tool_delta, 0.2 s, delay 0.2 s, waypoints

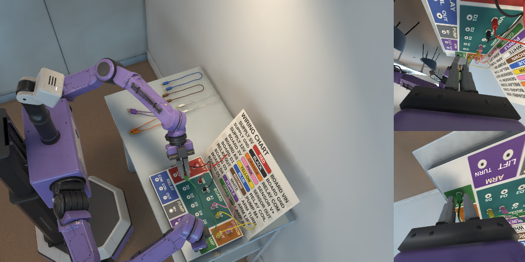R 107 1386 389, 25 97 6, -28 1 96, 22. L 36 1261 604, 23 71 -67, 95 0 32, 10. Base. Camera 1454, 5 84 53, 100 -6 0

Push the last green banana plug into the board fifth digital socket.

R479499423499501500500 L500501501500500500490 B500500500
